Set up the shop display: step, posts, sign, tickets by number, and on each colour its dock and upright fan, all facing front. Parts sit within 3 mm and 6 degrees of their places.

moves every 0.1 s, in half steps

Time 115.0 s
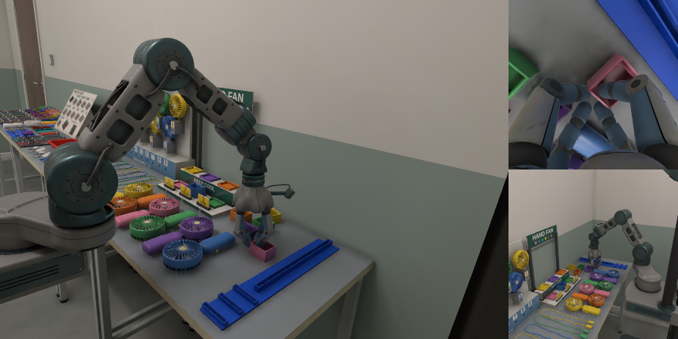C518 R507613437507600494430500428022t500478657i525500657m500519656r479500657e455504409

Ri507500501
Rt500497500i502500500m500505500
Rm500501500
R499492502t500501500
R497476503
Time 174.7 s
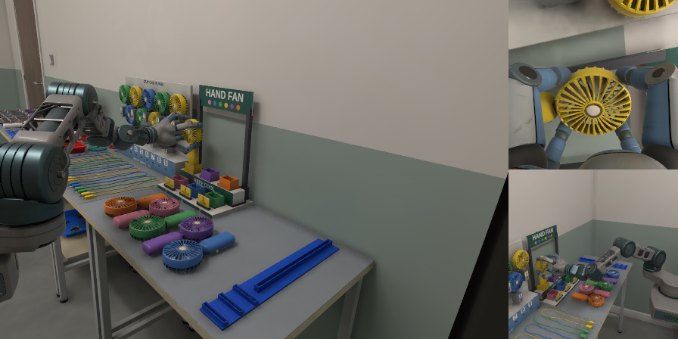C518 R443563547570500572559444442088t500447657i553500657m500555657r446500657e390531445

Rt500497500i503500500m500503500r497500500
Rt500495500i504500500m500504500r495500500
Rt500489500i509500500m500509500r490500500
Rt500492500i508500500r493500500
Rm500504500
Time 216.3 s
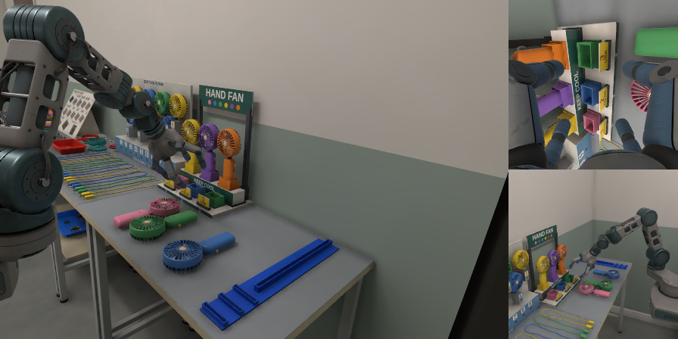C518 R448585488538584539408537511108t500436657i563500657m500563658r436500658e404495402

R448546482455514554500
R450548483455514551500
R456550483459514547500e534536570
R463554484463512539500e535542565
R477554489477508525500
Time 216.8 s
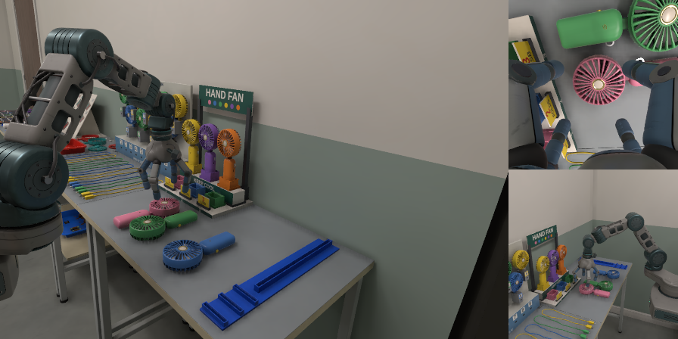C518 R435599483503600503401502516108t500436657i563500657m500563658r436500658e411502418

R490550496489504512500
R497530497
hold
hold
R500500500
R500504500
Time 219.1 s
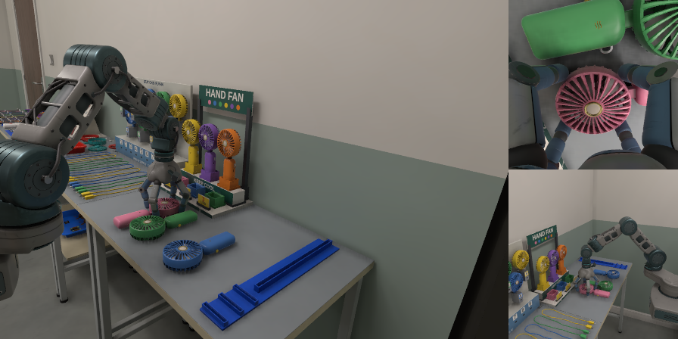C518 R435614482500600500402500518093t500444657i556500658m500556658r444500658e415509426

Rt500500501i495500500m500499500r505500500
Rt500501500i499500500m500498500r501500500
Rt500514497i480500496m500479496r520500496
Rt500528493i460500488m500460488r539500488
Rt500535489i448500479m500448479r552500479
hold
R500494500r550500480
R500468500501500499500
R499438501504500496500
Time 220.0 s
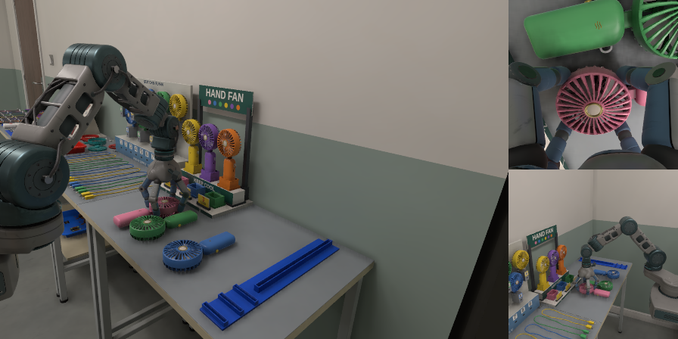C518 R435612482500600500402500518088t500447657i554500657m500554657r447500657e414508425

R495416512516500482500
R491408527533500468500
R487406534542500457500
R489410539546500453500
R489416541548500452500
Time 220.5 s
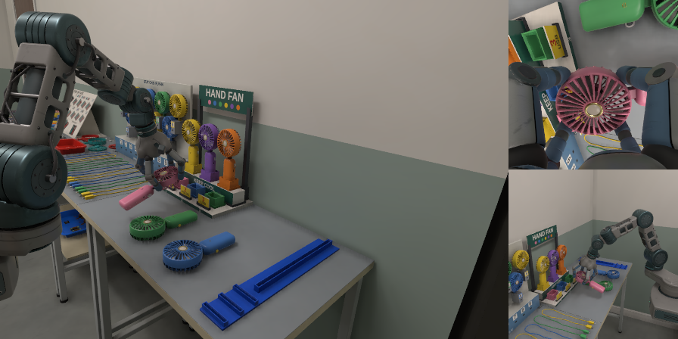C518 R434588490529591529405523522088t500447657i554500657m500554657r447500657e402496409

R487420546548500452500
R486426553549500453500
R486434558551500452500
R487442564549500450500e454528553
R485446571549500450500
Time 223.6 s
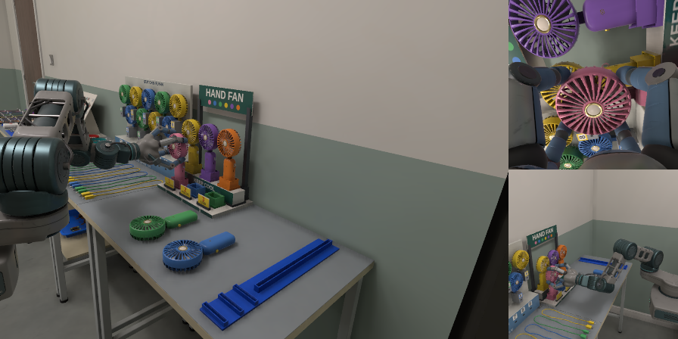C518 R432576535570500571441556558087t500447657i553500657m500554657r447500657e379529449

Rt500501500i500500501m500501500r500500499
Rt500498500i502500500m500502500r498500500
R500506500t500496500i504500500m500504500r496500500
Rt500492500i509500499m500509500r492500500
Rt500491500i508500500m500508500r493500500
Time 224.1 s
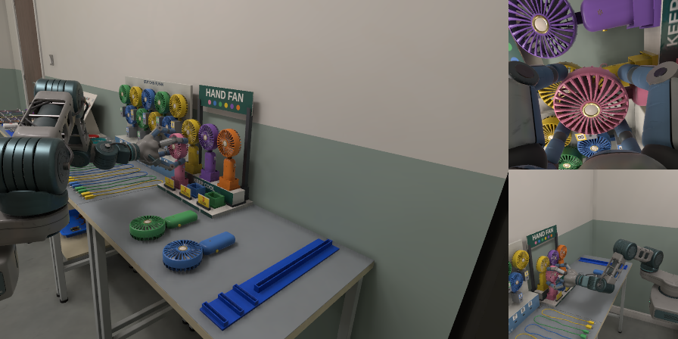C518 R432577535570501572440556558099t500441657i558500657m500559658r440500657e379530449

R500500500t500494500m500505500
Rt500499500r498500500
hold
Rr501500500
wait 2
R479498478e489498482
R460498452e475490465
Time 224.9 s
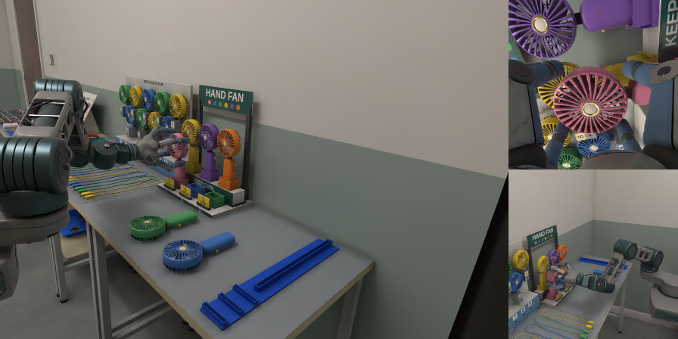C518 R430577533570501572440556558108t500436657i563500657m500563658r437500657e378529448

R459498424492500503500e476466447
R478504406482500511500
R510510389469500518500
R537516381458498524500
R551518378453498527500
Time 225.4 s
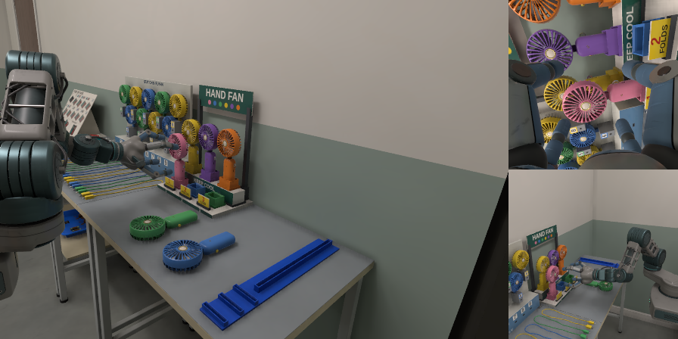C518 R428579508567523570433559545108t500436657i563500657m500563658r437500657e380511428

R552520377453496530500
R551522378453496530500
R551522378454494528500
R550520379454492528500
R548518378454490531500
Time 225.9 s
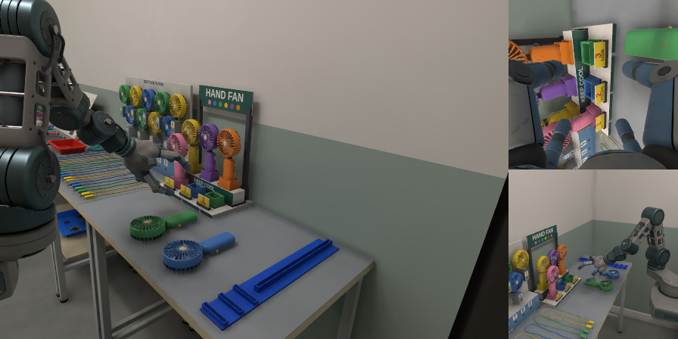C518 R441586476554565554417553518108t500436657i563500657m500563658r437500657e398492394

R548518378456490533500
R550518379459490533500
R551520381459488533500
R554520381457488534500
R554520381459488535500
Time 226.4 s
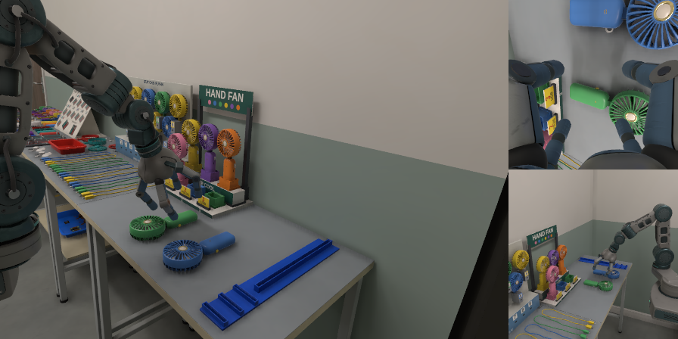C518 R453592443527592527405529493108t500436657i563500657m500563657r437500657e404490376

R553524382460488534500e548516498
R547528391466488531500
R541534407471490528500
R525540444481494518500
R512544476490498507500
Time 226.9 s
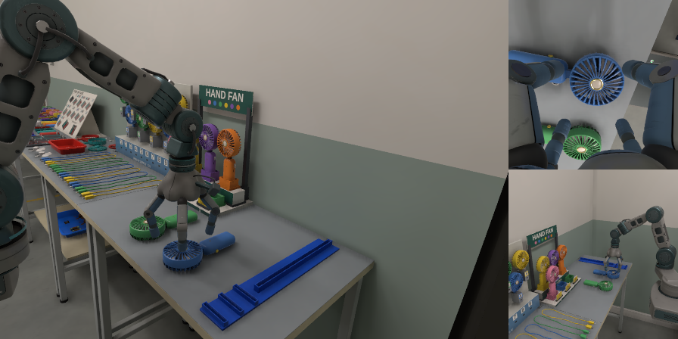C518 R464600417500600501402500479108t500436657i563500657m500563657r437500657e417495378

R501528493
R499510499
hold
R501500501
R501504501
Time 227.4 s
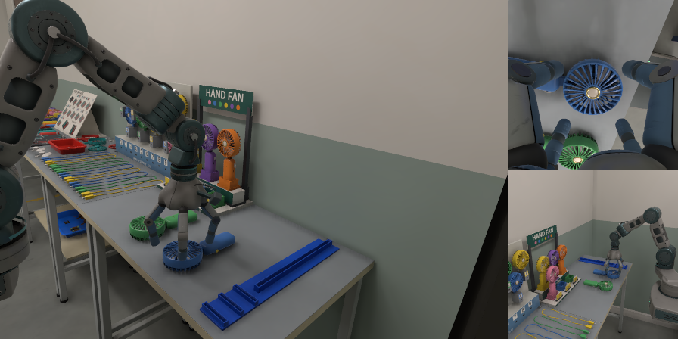C518 R464604416499600500402499479108t500436657i563500657m500563658r437500657e419496379

R501516501
R500530500
R500536500499500499500
R500532500
R500526500
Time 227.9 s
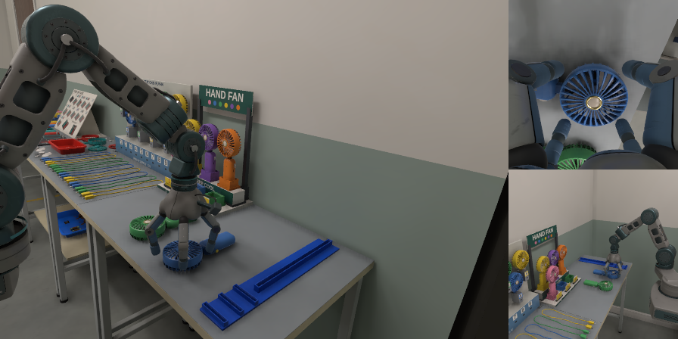C518 R464611416500600499402500479108t500436657i563500657m500563658r437500657e422498382

R501522499
R500514500
hold
hold
hold
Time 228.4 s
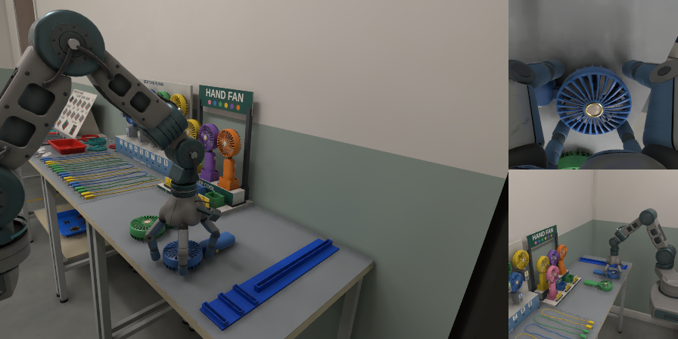C518 R464614416500600499402500479108t500436657i563500657m500563658r437500657e424500383

Rt500506500i495500500m500495500r506500500
hold
Rt500506500i495500500m500495500r506500500
Rt500505500i495500500m500495500r505500500
Rt500505500i495500500m500495500r505500500
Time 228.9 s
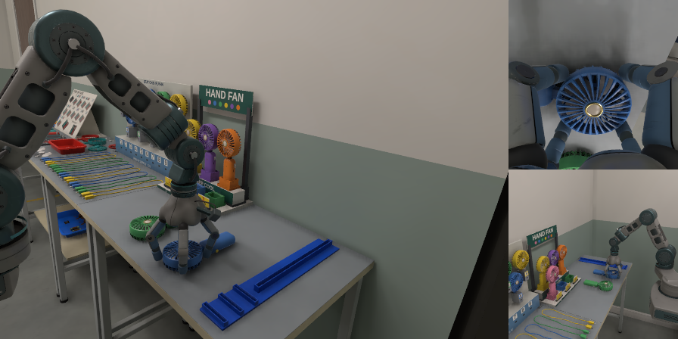C518 R464614416500600500402500479094t500444657i557500657m500557658r444500657e424499383

Rt500505500i495500500m500495500r505500500
Rt500500501i499500500m500499500r500500501
Rt500512498i481500497m500480497r519500497
Rt500526494i462500489m500461489r539500489
Rt500535489i448500480m500448480r552500479
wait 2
R500494500
R500468500501500499500
R500442506503506497500
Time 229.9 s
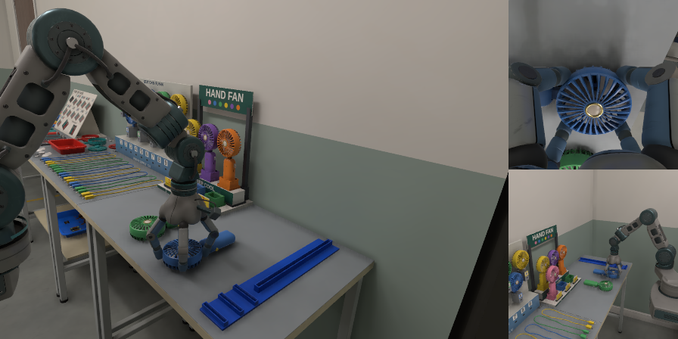C518 R464612416500600500402500479088t500448657i554500657m500554657r447500657e422499382

R494436524510524493500
R489446547518544487500
R486458558525556485500
R484466561529560486500
R485470563531560488500
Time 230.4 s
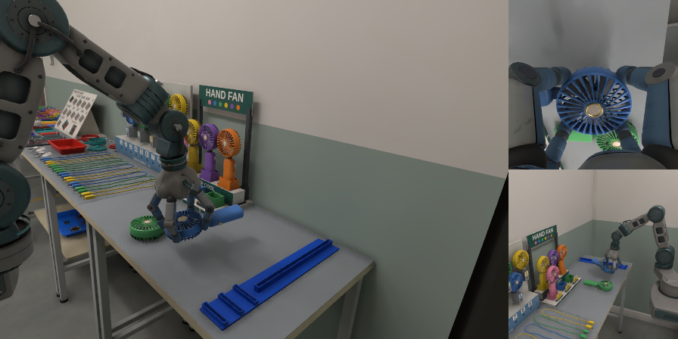C518 R462598428514598514403511520088t500448657i554500657m500554657r447500657e411493377

R485470563534560490500
R485470563537560493500
R487470561539558496500
R487470564541554497500
R487470564542554499500
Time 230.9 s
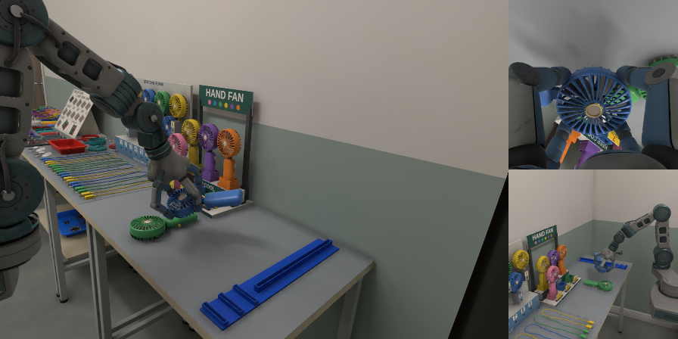C518 R459590446533588534428500569088t500448657i554500657m500554657r447500657e404490376

R485470563544552503500
R485470563547550505500
R487472561550548505500
R485472563551546507500
R484472564553544511500e498506528
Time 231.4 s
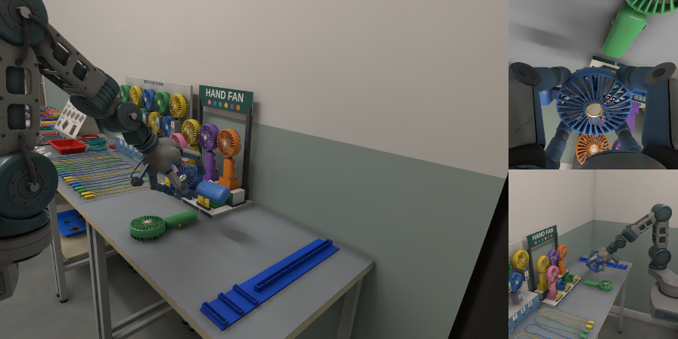C518 R456582463549571550466463586088t500448657i554500657m500554657r447500657e401490380

R487472564554542512500e498510537
R488470560557538512500
R485470566558536514500
R485472566559532516500
R487472564560530518500
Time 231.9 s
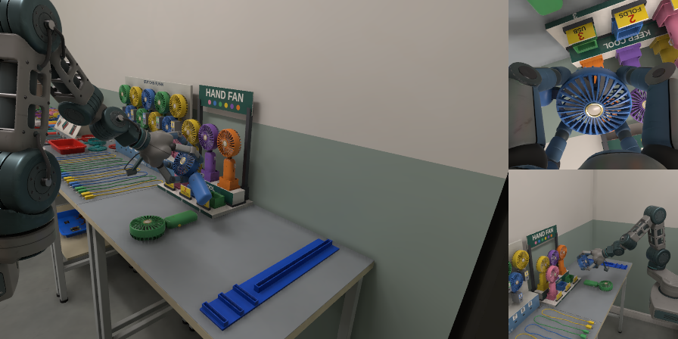C518 R452574481561549563501421561088t500448657i554500657m500554657r447500657e400492393

R488472563562526519500e480524571
R487472564563524518500e477532572
R488472563564520519500
R487474561564518522500
R487474564564514522500
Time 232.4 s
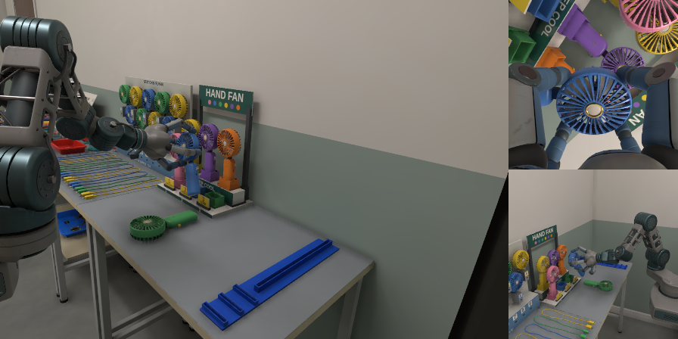C518 R449566498568522570526404505088t500448657i554500657m500554657r447500657e394501412

R488474566563510520500
R498486564557506518500
R511502562549502515500
R522516550530500509500
R524524533
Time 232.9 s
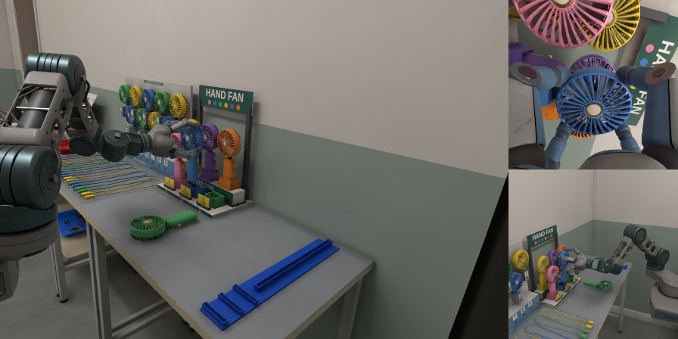C518 R450563515570500572539416462088t500448657i554500657m500554657r447500657e392516429

R516518515501500501500
hold
hold
R501498499
R503500500
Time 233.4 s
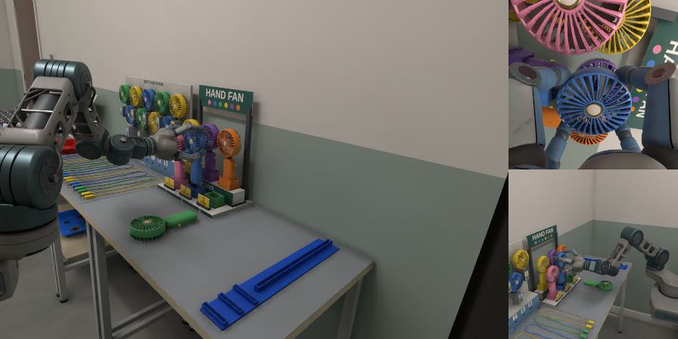C518 R452566517570500572540417461088t500448657i554500657m500554657r447500657e393518431

R503510503499500501500
R504520504497500506500
R507526507496500507500
R509528508493500507500
R509532508492500506500
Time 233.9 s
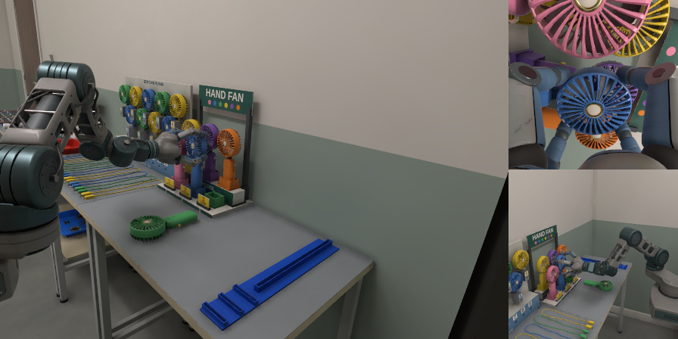C518 R453571518570505571543418464088t500448657i554500657m500554657r447500657e394519433

R507532507495500506500
R500528500499500501500
R491518492504500496500
R487510485508500491500
R487510485508500491500
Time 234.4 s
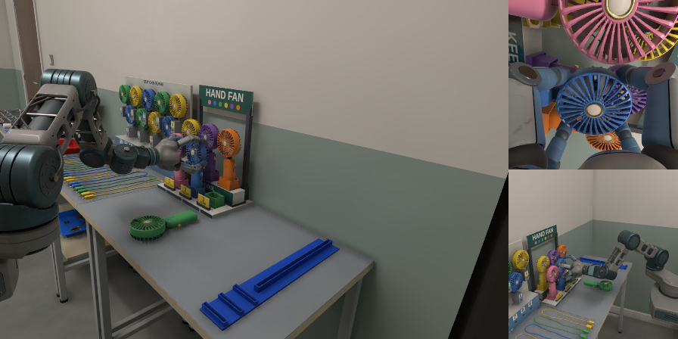C518 R452576517570503572542417463088t500448657i554500657m500554657r447500657e393524436

R491508489
hold
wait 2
Rt500517497i473500494m500472494r527500494
Rt500500501i501500500m500500499r501500500
Rt500498500i502500500m500502500r498500500
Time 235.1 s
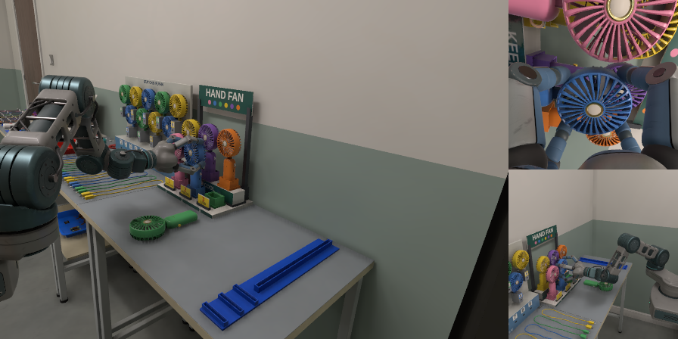C518 R451576516570500572540417461091t500446657i556500657m500556657r446500658e392526436

Rt500496500i504500500m500504500r496500500
Rt500490500i508500500m500508500r490500500
Ri508500500m500508500r491500500
R500500500m500505500r494500500
Ri501500500m500501500
Rm500499500
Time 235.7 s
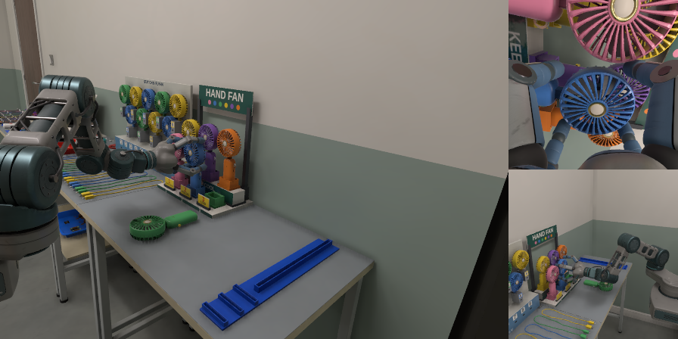C518 R451577516570501572540417461109t500436657i564500657m500564657r437500658e392526436

hold
Rm500499500
Rm500499500
hold
R490500488
R469498469
R453498445496500504500
R448502427488500513500
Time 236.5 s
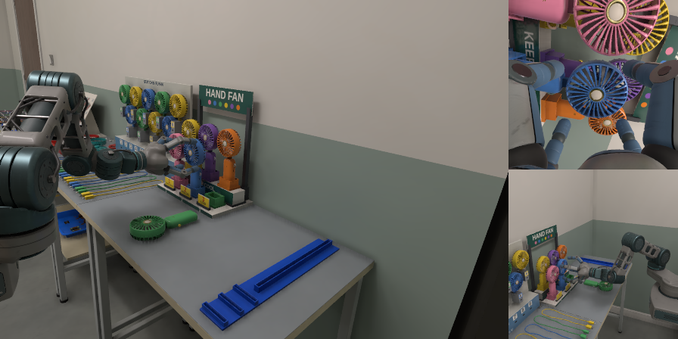C518 R444577508570504572543417463109t500436657i564500657m500564657r437500658e388524432

R460510416474500525500
R477518413462502538500
R489524413453502544500
R489526413449500548500
R487528414448500550500
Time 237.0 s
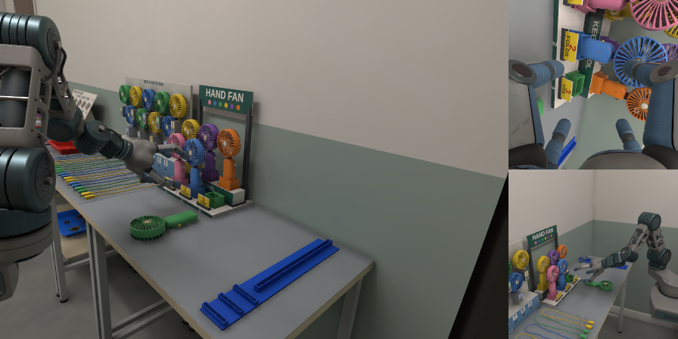C518 R439584485560552561570429491109t500436657i564500657m500564657r436500658e392499406

R486526416449500551500
R486526418451498550500
R487524420451498550500
R489526418449498548500
R489526418449498548500
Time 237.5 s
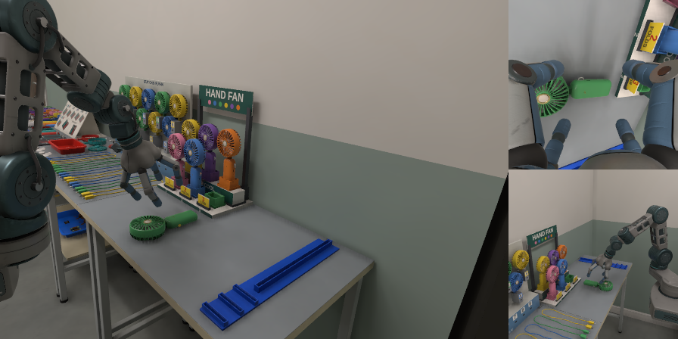C518 R434592462528592527593467516108t500436657i564500657m500564657r436500658e401492387

R492530421452500548500
R495534429458500543500
R497540448469500531500
R498546473482500519500
R498538490
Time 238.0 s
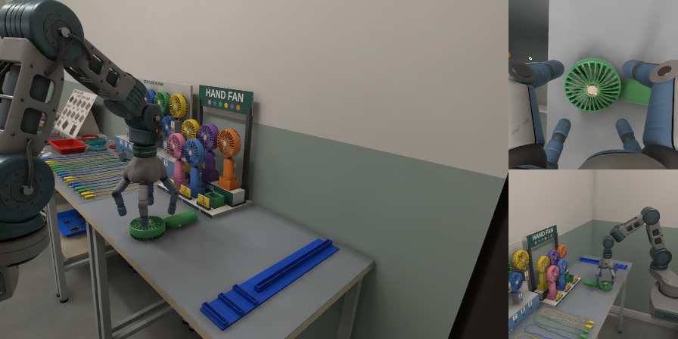C518 R432603448500600500598500520108t500436657i564500657m500564657r436500658e408495393

R501520499
hold
hold
R500498500
R500508500
R500524500
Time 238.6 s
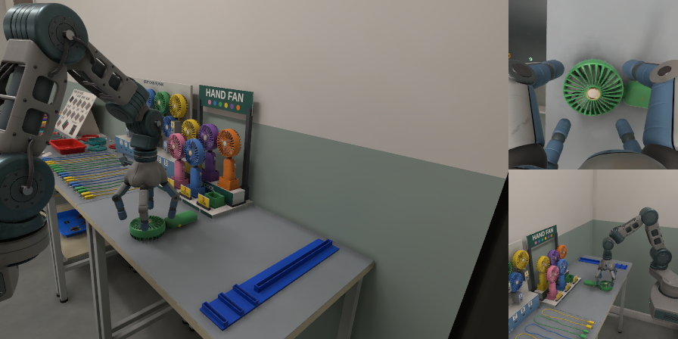C518 R432605447500600500598500520108t500436657i564500657m500564657r436500658e409495395

R500536500e509514514
R500534500
R499528499
R499526501500498500500
R500518500
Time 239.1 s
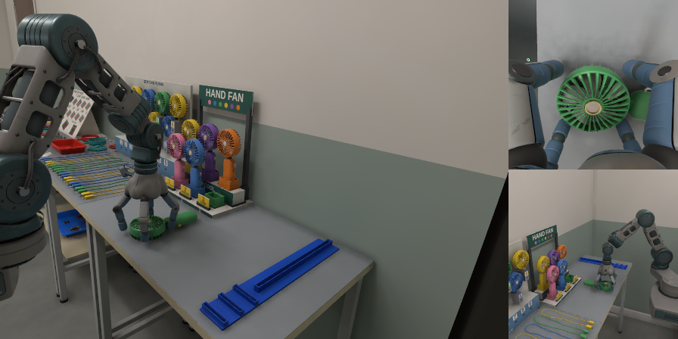C518 R432614448500600500598500521108t500436657i564500657m500564657r436500658e411498399

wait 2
R500500500
hold
Rt500505500i495500500m500495500r505500500
hold
Rt500505500i495500500m500495500r505500500
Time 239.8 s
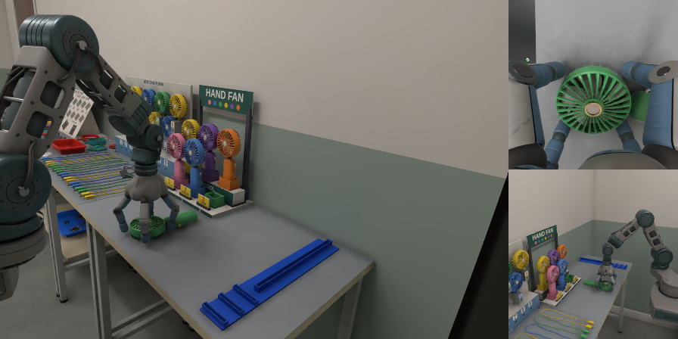C518 R432614447500600500598500521102t500440657i561500657m500561657r439500658e412499400

Rt500505500i495500500m500495500r505500500
Rt500505500i495500500m500495500r505500500
Rt500505500i495500500m500495500r505500500
Rt500501500i495500500m500495500r505500500
Rt500501500i498500500m500498500r501500500
Rt500514498i479500497m500479497r520500497
Rt500527493i460500488m500460488r539500488
Rt500536489i448500479m500448479r552500479
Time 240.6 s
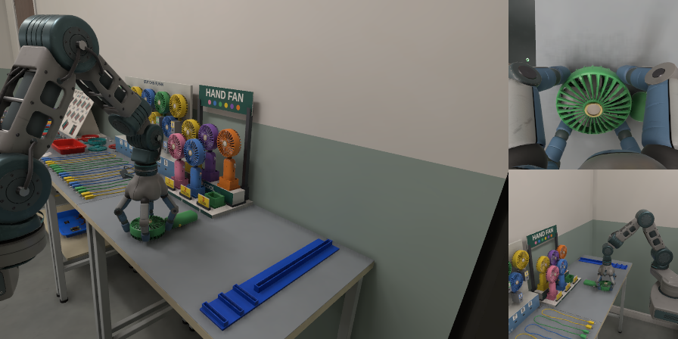C518 R432614447500600500598500521088t500447657i554500657m500554657r447500657e412499400

Rt500534489
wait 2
R500484500
R501454501
R504436507505486494500
R512440517511464485500
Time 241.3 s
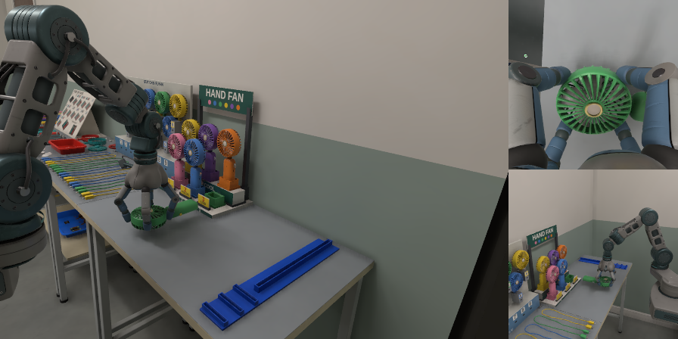C518 R433605448503600503596496528087t500447657i554500657m500554657r447500657e410496395

R516454523515448478500
R518464528516442474500
R519468529513440471500
R521468528510440469500
R519470529510442466500
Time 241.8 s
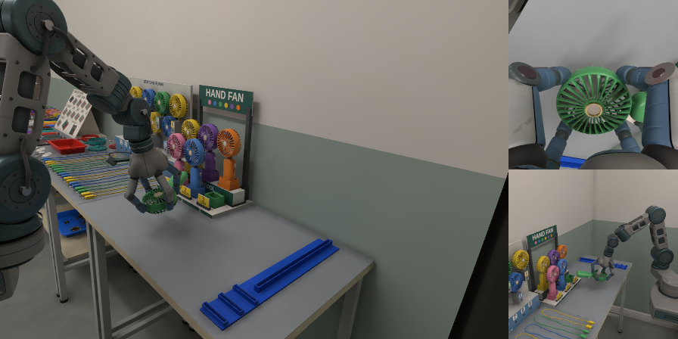C518 R439595456521595522563470571087t500447657i554500657m500554657r447500657e404493387

R521470528507442463500
R521470528504444460500
R519470529503446459500
R519470529501448458500
R519470529500448453500
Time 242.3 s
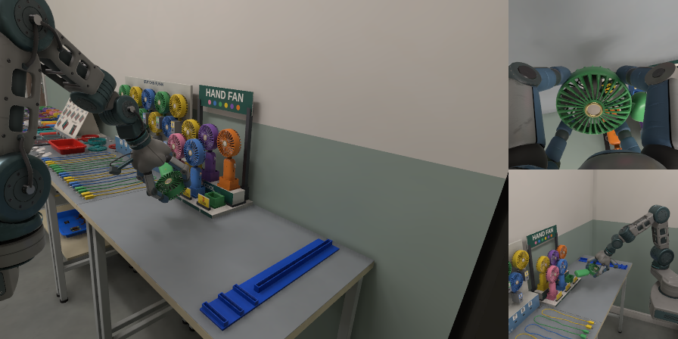C518 R445587465540583540506454589087t500447657i554500657m500554657r447500657e402491383

R519472529497450451500
R521472528494452451500
R521470530493456449500
R521472530491458445500
R519472529490460444500
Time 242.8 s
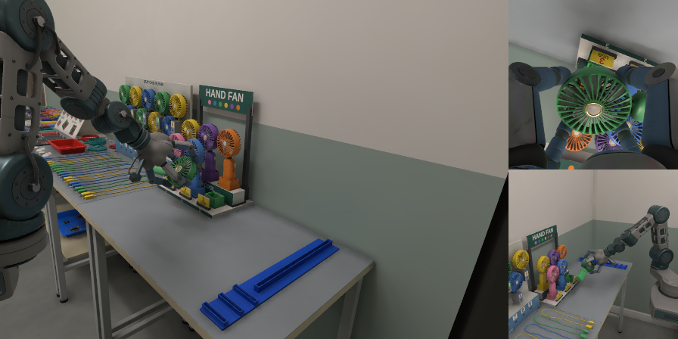C518 R451579473554563555450472582087t500447657i554500657m500554657r447500657e401492385

R521472528487464444500
R521470528488468442500
R521472530487470441500e497512533
R522472529485472440500e498516537
R524472527484476438500e499518542
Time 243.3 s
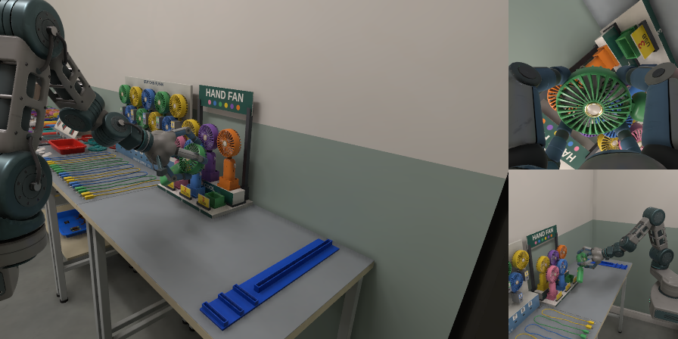C518 R457570481565538566425518563087t500447657i554500657m500554657r447500657e400494393

R521474530482478437500
R522472529481482436500
R522472529481486436500
R522472529481490436500
R527480533482494440500
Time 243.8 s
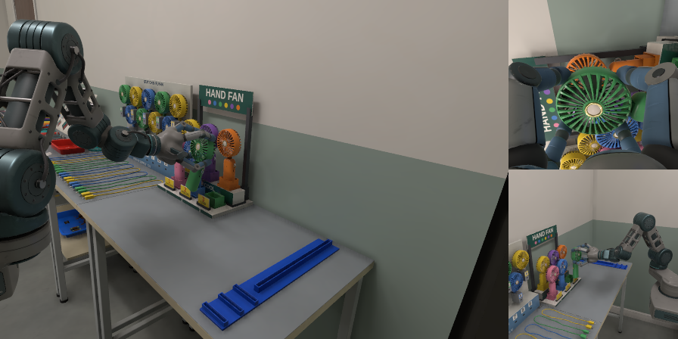C518 R463562489570511571443569545087t500447657i554500657m500554657r447500657e400501408

R532492538484496447500
R535510538489498462500
R531520534495500482500
R523520522
hold
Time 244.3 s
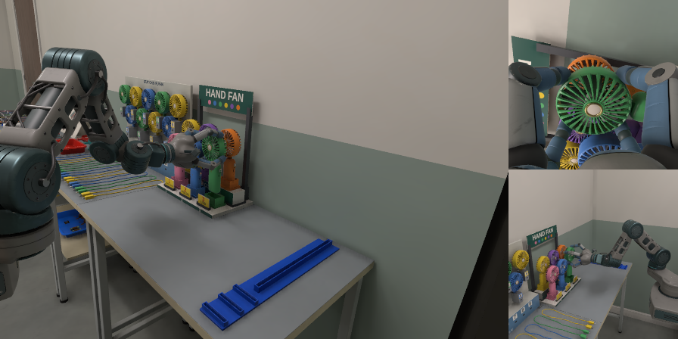C518 R471565498570500571461583539087t500447657i554500657m500554657r447500657e405511423

hold
hold
R500500500
R501506501
R503516503497500503500
